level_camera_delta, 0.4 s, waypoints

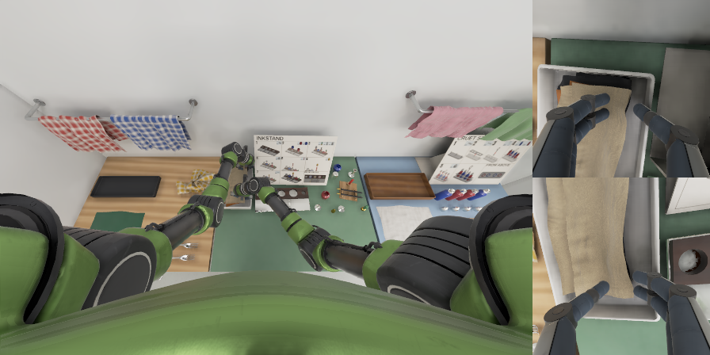R -132 911 353, -15 98 13, 99 15 -1, 32, tips 0 -25 146, 12 24 147, -12 24 147. L -120 914 541, -13 97 22, 99 13 0, 32, tips 0 25 146, 12 -24 147, -12 -23 147. Base. Head 0 63. Camera 959, 0 89 46, 100 0 0

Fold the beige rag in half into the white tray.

R499474500500500498499t500499500i500500500m500501500 L499474500500500497501t500501500i500500500m500500500
